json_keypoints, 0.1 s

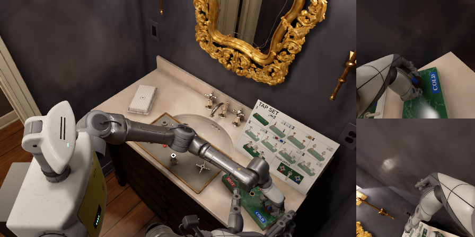R 583 -146 688, 50 86 -13, 86 -51 -3, 104, tips 9 -10 133, 25 112 135, 7 113 135, -11 113 131. L 792 131 69, -1 1 -100, -80 59 1, 32, tips 15 -27 134, 26 -75 135, 7 -75 135, -11 -46 61. Base. Camera 402 -435 1288, -1 67 -74, 100 0 -1
{"right": {"points": [522.7, -248.3, 704.0, 529.5, -114.2, 689.6, 636.0, -177.0, 686.4], "thumb": [8.8, -10.0, 133.1], "index": [24.9, 112.3, 134.9], "middle": [6.5, 112.7, 135.3], "ring": [-11.4, 113.1, 131.3]}, "left": {"points": [793.5, 130.7, 189.5, 771.1, 146.9, 69.8, 812.9, 116.1, 69.1], "thumb": [14.7, -26.9, 134.0], "index": [26.0, -75.0, 135.0], "middle": [6.5, -75.0, 135.1], "ring": [-10.7, -45.8, 61.3]}, "base": [0.0, 0.0, 0.000]}

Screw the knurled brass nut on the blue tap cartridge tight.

{"right": {"points": [522.7, -248.7, 703.6, 529.6, -114.6, 689.4, 636.1, -177.5, 686.0]}, "left": {"points": [792.5, 129.4, 189.4, 764.9, 135.1, 69.6, 818.4, 124.8, 69.2], "thumb": [14.7, -25.2, 133.9], "index": [25.2, -75.9, 134.9], "middle": [6.5, -75.6, 134.6], "ring": [-10.8, -45.5, 60.5]}}
